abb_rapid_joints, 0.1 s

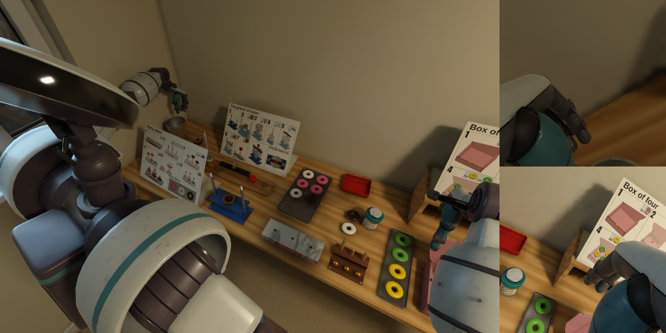R joints 21 62 16 109 63 -87 10, 585 -574 1170, -1 0 -100, 100 0 -1, 119, tips 21 -14 152, 30 130 154, 6 130 155. L joints 67 56 -41 41 68 -66 -12, 738 785 968, -22 -5 -97, -95 -19 23, 29, tips 21 -33 153, 30 -82 154, 6 -82 155. Torso joints 554. Base. Camera -10 -417 1775, 53 47 -70, 63 -78 -4
T_ROB_R: MoveAbsJ [21.1,62.3,16.1,109.4,62.5,-87.0,10.0], vmax, fine, tool0;
T_ROB_R: g_MoveTo 119.0;
T_ROB_R: Set_thumb [21.3,-13.6,151.9];
T_ROB_R: Set_index [30.0,129.6,153.6];
T_ROB_R: Set_middle [5.7,130.3,154.5];
T_ROB_L: MoveAbsJ [67.5,56.1,-41.5,41.2,68.4,-65.8,-12.1], vmax, fine, tool0;
T_ROB_L: g_MoveTo 28.7;
T_ROB_L: Set_thumb [21.3,-33.3,152.8];
T_ROB_L: Set_index [29.9,-82.4,154.5];
T_ROB_L: Set_middle [5.8,-82.4,154.9];
Set_torso [553.7];
Set_base [0.0,0.0,0.0];

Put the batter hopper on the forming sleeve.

T_ROB_R: MoveAbsJ [21.8,62.3,15.0,108.9,62.3,-86.6,9.9], vmax, fine, tool0;
T_ROB_R: Set_thumb [21.2,-13.5,151.9];
T_ROB_R: Set_index [30.0,129.5,153.6];
T_ROB_L: MoveAbsJ [68.1,55.3,-41.7,39.6,68.1,-65.6,-12.9], vmax, fine, tool0;
T_ROB_L: g_MoveTo 28.3;
T_ROB_L: Set_thumb [21.5,-33.2,152.8];
T_ROB_L: Set_index [29.9,-82.6,154.5];
T_ROB_L: Set_middle [6.0,-82.1,155.1];
Set_base [-3.2,0.0,0.0];
